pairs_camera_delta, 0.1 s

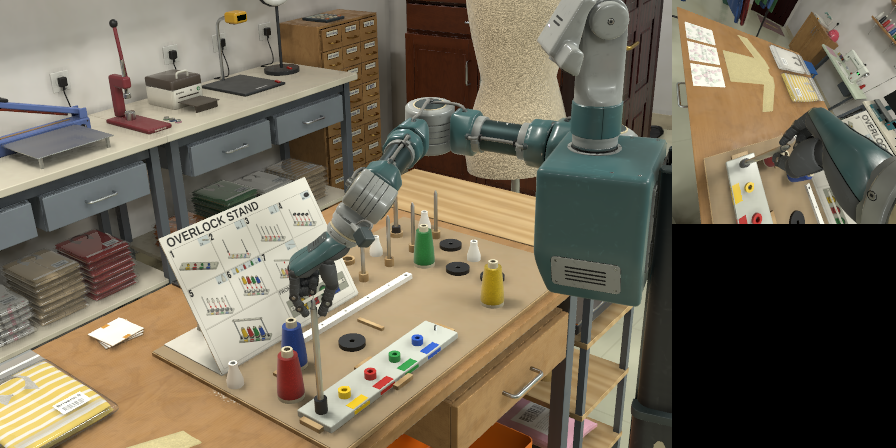R -37 146 1409, 5 91 40, -100 7 -2, 5, tips 16 34 124, 16 63 125, 7 45 69, -10 41 62, -22 41 56. Base. Camera 941, -6 -91 -40

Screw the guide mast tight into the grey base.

position x=+0 y=+0 z=+0 grip=+1 thumb thumb_x=-8 thumb_y=+1 thumb_z=+0 index index_x=+7 index_y=-1 index_z=+0 middle middle_x=+0 middle_y=+0 middle_z=-1 ring ring_x=+0 ring_y=+0 ring_z=+0 little little_x=+0 little_y=+0 little_z=+0 | base forward=+0 left=+0 turn_left=+0.0
